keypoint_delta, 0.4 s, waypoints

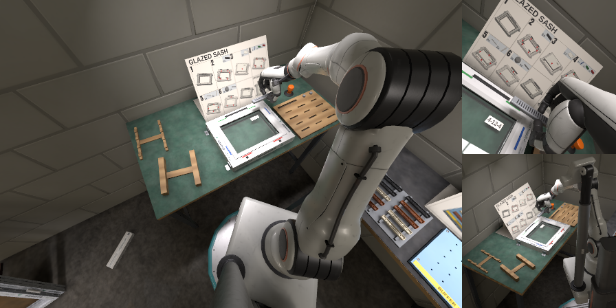R 178 597 654, 0 100 1, -49 -1 87, 5, tips 25 48 154, 25 84 156, 9 64 89, -14 61 80, -31 60 72. Base. Camera 698, 0 87 48, 100 0 0

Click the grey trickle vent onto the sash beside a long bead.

R371509461497500504502500495t501506498i501493497m500500500r500500500l501499500 B500500500
